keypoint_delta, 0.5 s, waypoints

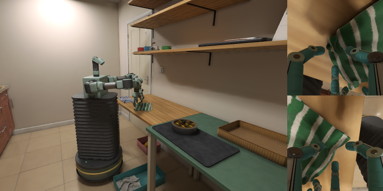R -76 489 1571, -1 100 0, -100 -1 4, 51, tips 0 -33 147, 29 17 146, -29 17 146. L -57 489 1724, -1 100 0, 100 1 -2, 50, tips 0 33 147, 28 -17 147, -29 -17 147. Base. Camera 546, 0 24 97, 100 -1 0

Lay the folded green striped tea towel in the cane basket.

R500538500495500499504500501t500500500i500500500m500500500 L499537500497500496507501501t500500501i501500500m500500500
